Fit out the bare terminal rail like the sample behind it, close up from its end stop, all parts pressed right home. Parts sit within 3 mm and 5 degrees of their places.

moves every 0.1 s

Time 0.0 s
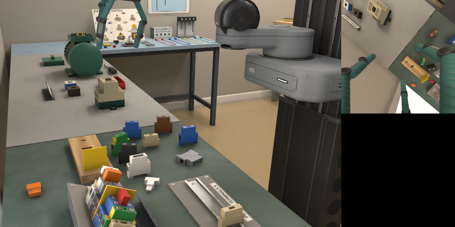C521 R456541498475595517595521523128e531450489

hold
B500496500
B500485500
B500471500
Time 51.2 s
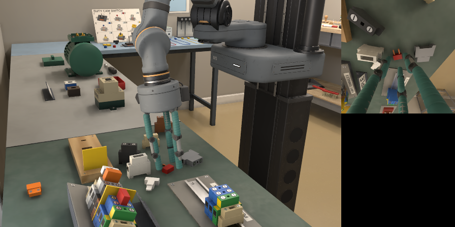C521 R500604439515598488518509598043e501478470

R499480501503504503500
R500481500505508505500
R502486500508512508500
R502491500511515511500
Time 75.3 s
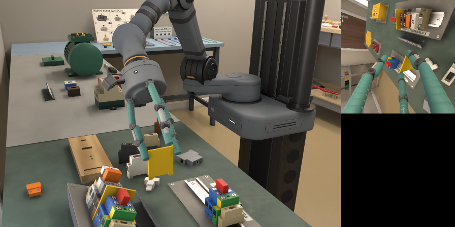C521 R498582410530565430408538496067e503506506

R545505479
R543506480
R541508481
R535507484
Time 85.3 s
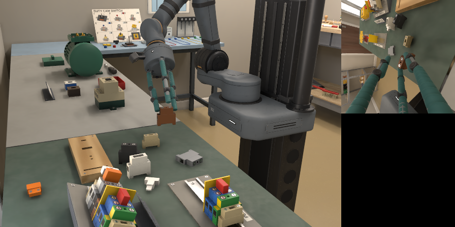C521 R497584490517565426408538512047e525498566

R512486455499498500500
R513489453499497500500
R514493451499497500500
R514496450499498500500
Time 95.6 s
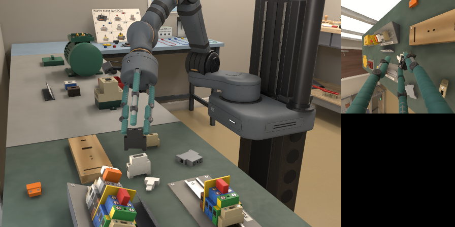C521 R479582444499565424413538533047e510503539

R529474474501492500500
R534480469500491500500
R537487466500490500500
R538494465500489500500
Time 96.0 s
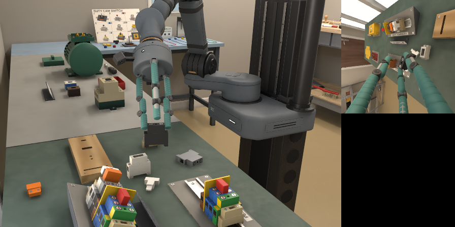C521 R492575432508565425410537523047e513500533

R538500465500489500500
R538506466499489500500
R537511467499490499500
R534517470499490499500
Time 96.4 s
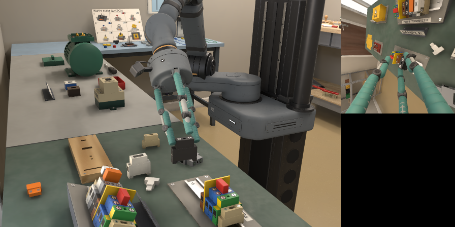C521 R510578416522565428408538506047e512503521

R530522473499491500500
R524522478499493500500e500516477
R518521484499495500500
R511515490
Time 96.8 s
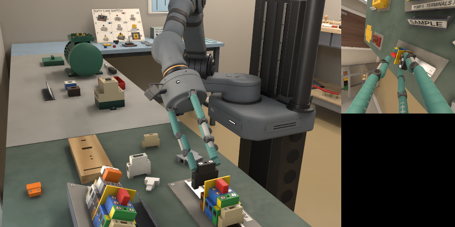C521 R519588407529565430407538497047e512509509

R506510494499499500500
R503505498
hold
hold
hold
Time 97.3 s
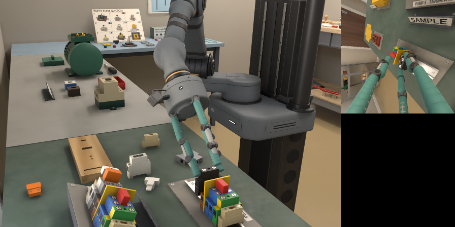C521 R521589406529564429407538496047e512511507

hold
R501502498
R501505497500499500500
R502508496
R502510496
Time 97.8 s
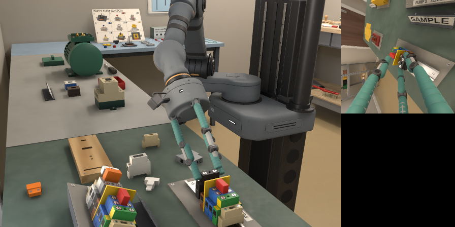C521 R521591405530564430408538495047e512512506

R502512497
R500511498
R500511499502500500500
R500515500503500501500
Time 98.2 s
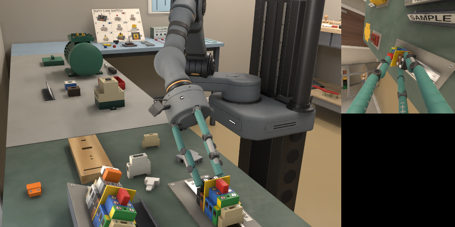C521 R522594404530564429408538495047e512514504

R500517500
R500518499503500501500
hold
hold
R500516499
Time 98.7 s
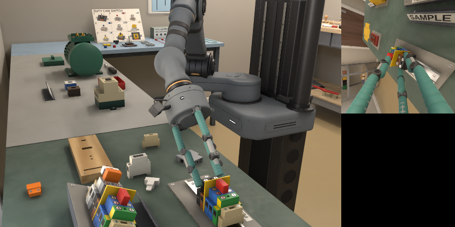C521 R522594404530564429408538495047e512514503

R500513500502500501500
R500509500
R500505500501500500500
R500502500
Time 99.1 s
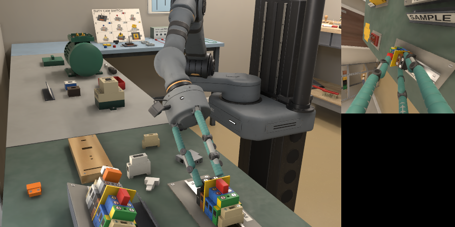C521 R522594404530564429408538495047e512514504

R500500500500500500510
R500500500500500500509
R500499500
hold
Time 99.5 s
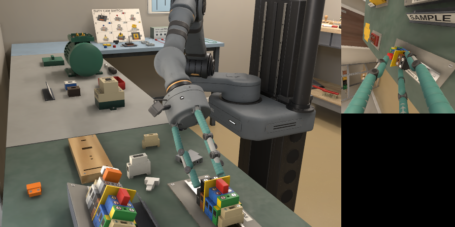C521 R522594404530564429408538495056e512514504

R500500500
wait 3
R500497501
R499493502
R498488505
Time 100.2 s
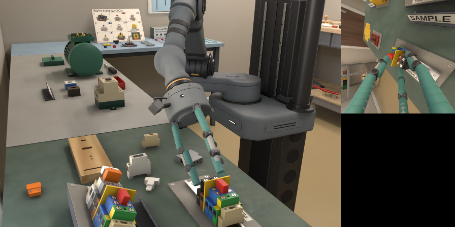C521 R521593404530564429408538495056e512513505

R498485507501499502500
R498484510503497506500
R498485512505496509500
R498490514508494513500
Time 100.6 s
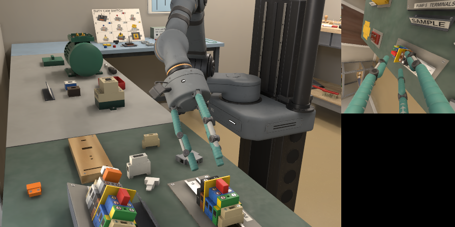C521 R520586409527569433405531493056e514507509

R499495516511492517500
R500501516513491520500
R499504516514489521500
R499504517515488521500
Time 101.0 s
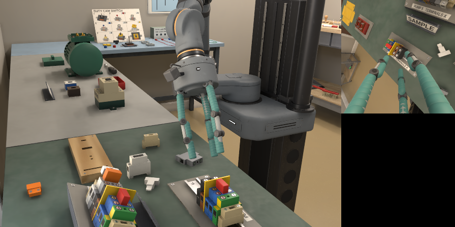C521 R520585415515585449402507483056e519501508

R498504517516488520500
R499504517517487519500
R499505516518486518500
R499505516519486517500
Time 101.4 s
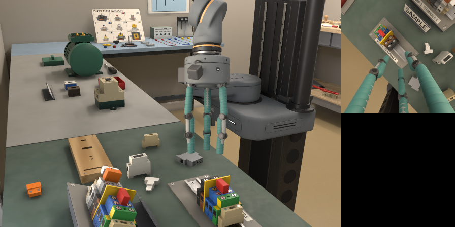C521 R520587423498596472408487463056e525501501

R499505517519486516500
R499505517520486515500
R499505517521486513500
R500506516522486512500
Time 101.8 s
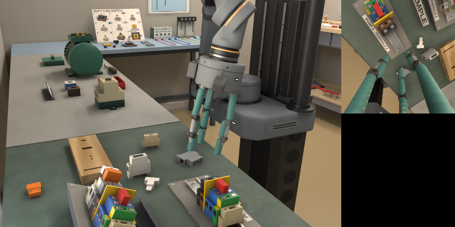C521 R519588430480598497422483440056e531503490

R500506517523485511500
R500506517524486509500
R500506517524487508500
R499507517524487507500
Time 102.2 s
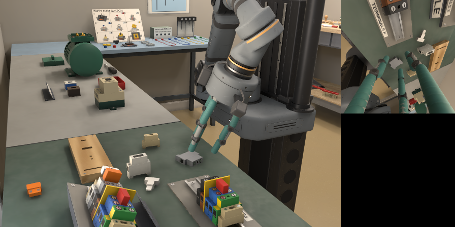C521 R519591437465591524438497422056e538507476

R500506517525487506500
R499506516525488505500
R499506515524490504500
R499505514521492502500
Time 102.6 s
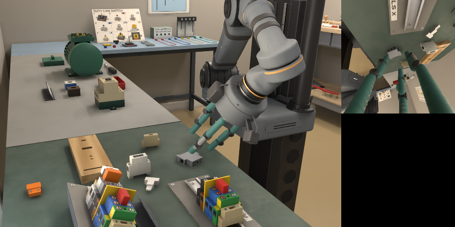C521 R519593444453575547452523415056e545514464

R500504511517494501500
R500502508512496501500
R500501505507497501500
R499501502
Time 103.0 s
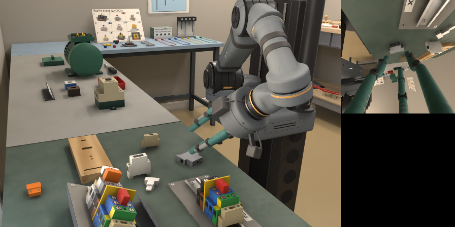C521 R519594447449565556457537418056e548518458

R500501501501500500500
hold
R500500500
hold
hold
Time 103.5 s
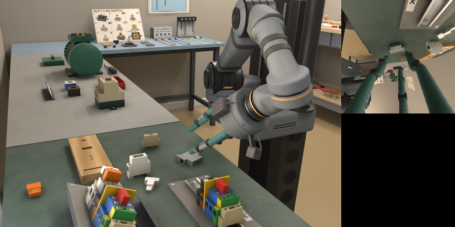C521 R518594448449564557457539418056e548519457

R499502500
R499505501
R498510503
R497513504
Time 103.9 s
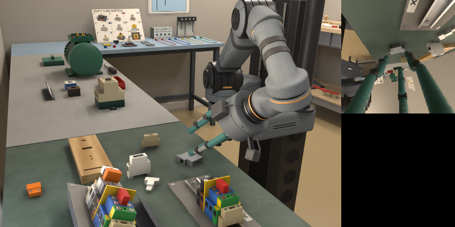C521 R518596448449564557457539418056e548519457

R496515504
R496516504
R497514503
R498510503
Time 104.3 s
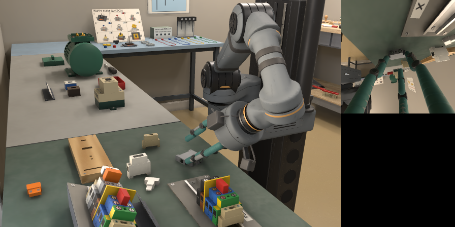C521 R516602450449564557457539418056e547522456

R499506502
R499503501
hold
hold
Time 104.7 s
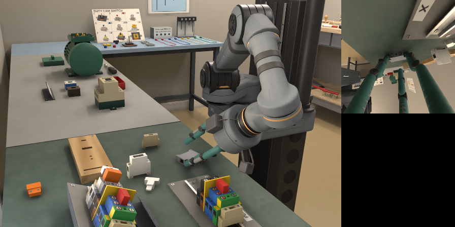C521 R516605451449564557457539418056e546522456

R500500500500500500477
hold
hold
hold
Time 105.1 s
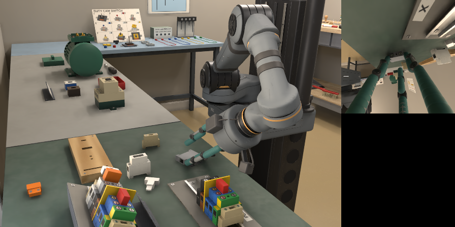C521 R516605451449564557457539418048e546522456

hold
hold
hold
hold
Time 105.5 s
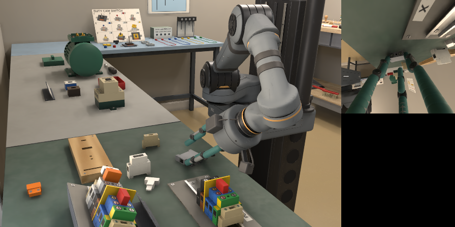C521 R516605451449564557457539418047e546522456

R500497500
R500493500
R500489499498500499500
R500486497496500498500
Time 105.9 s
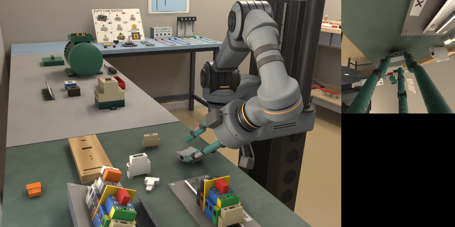C521 R516601450449566556458537417047e546521457

R500484494492501497500
R501484490488501495500
R501486487484501492500
R500489484481502491500
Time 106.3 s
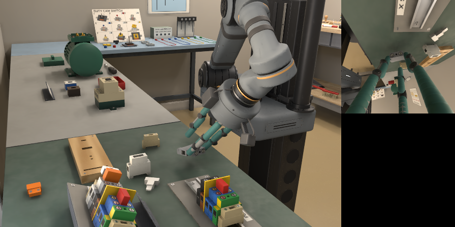C521 R516595445457580542459524412047e542513467

R500492482478503490500
R501495481477503488500
R500496481478502487500
R500497481478502487500
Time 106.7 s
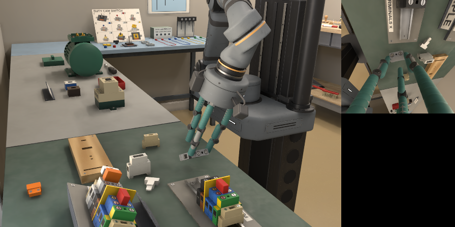C521 R516593437473595514458502409047e534506481

R501498481478503487500
R501498481478503486500
R500499481478503485500
R500500481479503484500
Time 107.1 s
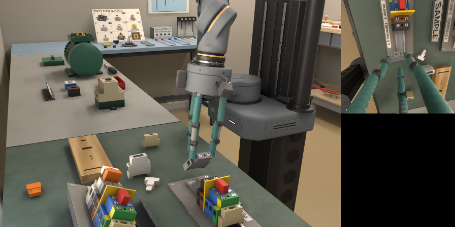C521 R517592429493598484452482414047e527502496

R501501481480503484500
R501502481480503484500
R500504481480503484500
R499504482481502484500
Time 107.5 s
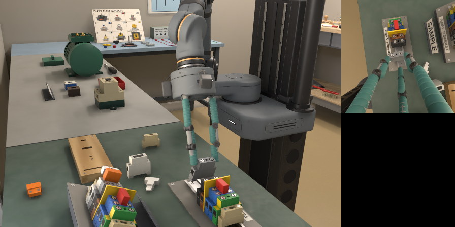C521 R517593421513589456442471424047e519502505

R498504485484502486500
R498505488487502489500e484513507
R500504492491501492500e488513505
R501502496494500495500
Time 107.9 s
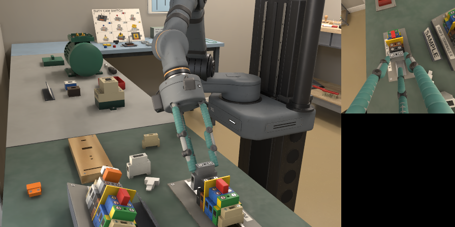C521 R516595416524578442436468430047e513506508

R501501498
R501502499
hold
hold
hold
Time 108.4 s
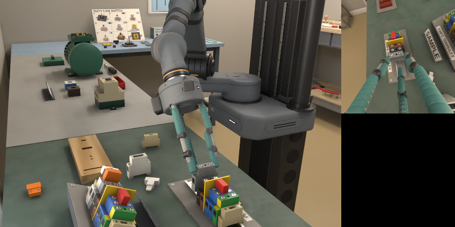C521 R517595416525577441436467430047e512507508

R500502499500500499500
R501505497
R501508495
R502510495
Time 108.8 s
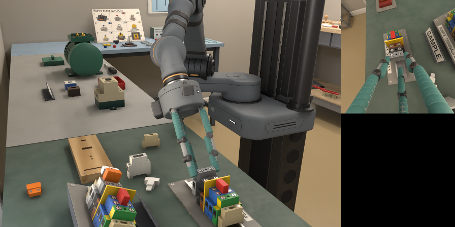C521 R517598414526577441436468430047e512508506

R502510496
R501510498501501500500
R501510499
R501513500502500501500
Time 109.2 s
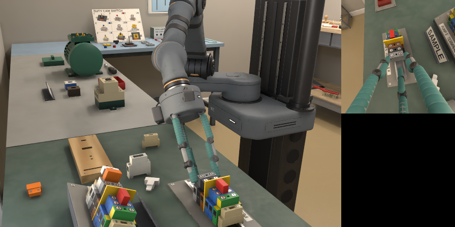C521 R517600414525576440435468431047e512510504

R500515500
R500517500
R500517500
hold
